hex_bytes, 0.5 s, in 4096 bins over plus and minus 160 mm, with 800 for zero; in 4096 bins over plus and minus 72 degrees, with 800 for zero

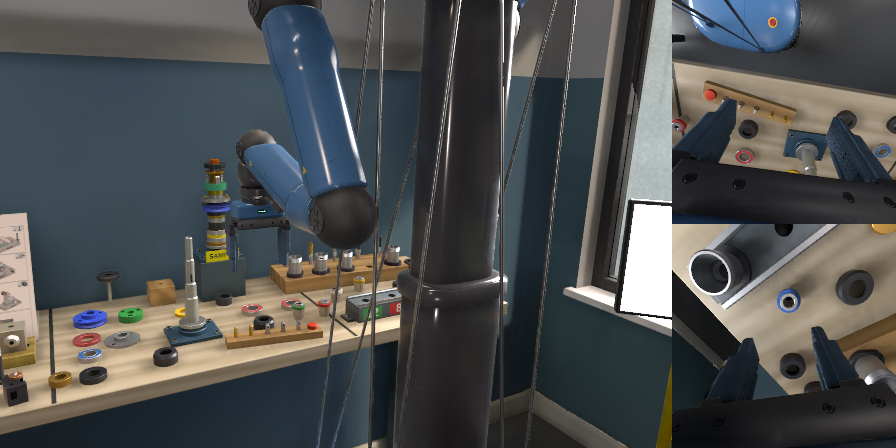R 308 425 1492, 0 100 -1, -100 0 -8, 56. L -149 326 1017, 0 100 0, -89 0 -46, 94. Base. Camera 548, 0 24 97, 100 -2 0

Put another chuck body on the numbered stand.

4A0C287F58007FD7E266E800800800800800800000800800800
